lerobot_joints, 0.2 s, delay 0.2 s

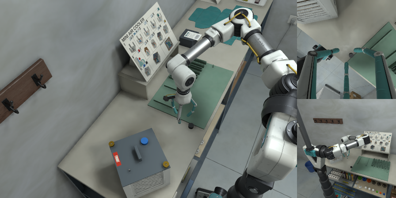R joints 102 51 -114 116 -90 73 -38, 413 -165 179, 1 1 -100, 19 -98 0, 57, tips 0 -35 200, 31 18 200, -30 17 199. Torso joints 491. Base. Camera 145 506 1217, 36 -52 -78, -87 -49 -7
{"j1.pos": 101.8, "j2.pos": 50.8, "j3.pos": -113.9, "j4.pos": 115.5, "j5.pos": -90.0, "j6.pos": 73.2, "j7.pos": -37.7, "grip.pos": 33, "thumb_x.pos": 0.0, "thumb_y.pos": -34.8, "thumb_z.pos": 199.9, "index_x.pos": 30.5, "index_y.pos": 17.6, "index_z.pos": 199.6, "middle_x.pos": -30.1, "middle_y.pos": 17.2, "middle_z.pos": 199.4, "t1.pos": 491.5, "forward.pos": 0.0, "left.pos": 0.0, "turn_left.pos": 0.0}

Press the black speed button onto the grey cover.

{"j1.pos": 97.9, "j2.pos": 61.4, "j3.pos": -118.0, "j4.pos": 118.8, "j5.pos": -97.5, "j6.pos": 70.0, "j7.pos": -31.6, "grip.pos": 33, "thumb_x.pos": 0.0, "thumb_y.pos": -34.9, "thumb_z.pos": 199.8, "index_x.pos": 30.6, "index_y.pos": 17.8, "index_z.pos": 199.6, "middle_x.pos": -30.1, "middle_y.pos": 17.6, "middle_z.pos": 199.3, "t1.pos": 491.4, "forward.pos": 0.0, "left.pos": 0.0, "turn_left.pos": 0.0}
